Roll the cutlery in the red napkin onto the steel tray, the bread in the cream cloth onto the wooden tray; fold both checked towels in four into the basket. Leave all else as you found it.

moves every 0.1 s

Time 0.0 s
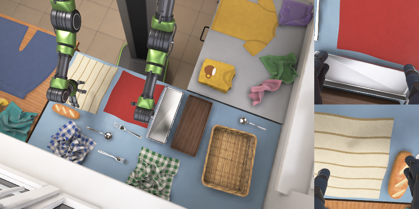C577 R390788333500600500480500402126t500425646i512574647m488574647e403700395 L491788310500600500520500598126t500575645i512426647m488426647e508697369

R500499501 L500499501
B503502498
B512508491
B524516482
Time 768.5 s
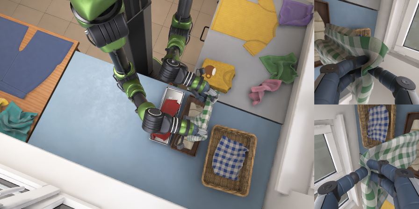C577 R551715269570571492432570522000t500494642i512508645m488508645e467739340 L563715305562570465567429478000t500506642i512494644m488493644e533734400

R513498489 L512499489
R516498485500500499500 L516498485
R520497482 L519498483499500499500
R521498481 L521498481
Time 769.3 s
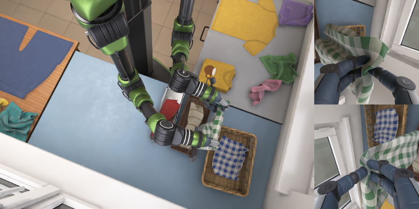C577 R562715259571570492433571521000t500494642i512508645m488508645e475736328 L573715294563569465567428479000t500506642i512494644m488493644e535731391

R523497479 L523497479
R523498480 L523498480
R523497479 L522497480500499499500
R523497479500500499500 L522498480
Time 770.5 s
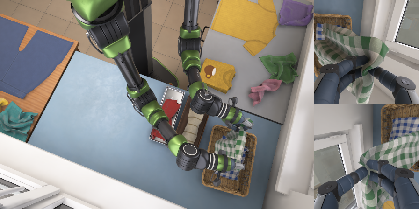C577 R585713236574567492435574520000t500494642i512508645m488508645e489726310 L595713272566567465565426480000t500506642i512494644m488493644e542722375

R524498481 L523498481
R525498482 L524499483499499499500
R526500484499500499500 L525500485
R526500486 L527500486
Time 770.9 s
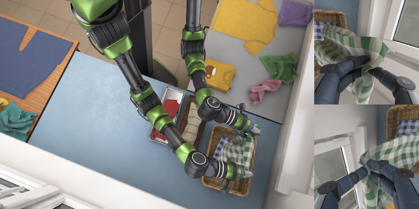C577 R592713230574567493436574519000t500494642i512508645m488508645e494721304 L603713266567566466564426481000t500506642i512494644m488493644e546718370

R526501488 L527501487
R527500488 L527501488
R527501488500500500500 L527502489
R528501488 L527501488
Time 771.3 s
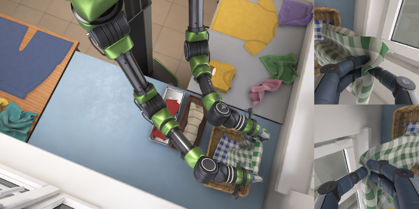C577 R600714226575566492436574519000t500494642i512508645m488508645e499716300 L610714262567566466564426482000t500506642i512494644m488493644e549715366

R528501488 L528502488
R527502489 L528501488
R526502489 L527502489
R525503490 L526503490
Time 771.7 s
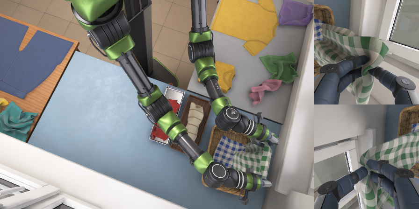C577 R610715221575566493436574519000t500494642i512508645m488508645e504709296 L620715257567566466564426482000t500506642i512494644m488493644e554710362

R523505491 L523506491
R520508493 L520509493
R516512495 L516512495
R512514497 L512514497
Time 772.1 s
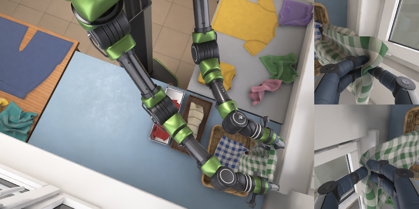C577 R616717218575566493436574519000t500494642i512508645m488508645e509703293 L626717254567566466564426482000t500506642i512494644m488493644e557707360

R508514499 L509514499
R505513500 L506513500
R503508501 L504509501
R502505501
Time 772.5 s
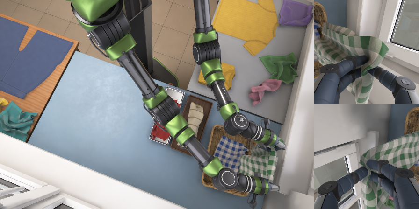C577 R619722217575566493436574519000t500494642i512508645m488508645e510701292 L629722253567566466564426482000t500506642i512494644m488493644e558706359

L501502502
hold
hold
hold
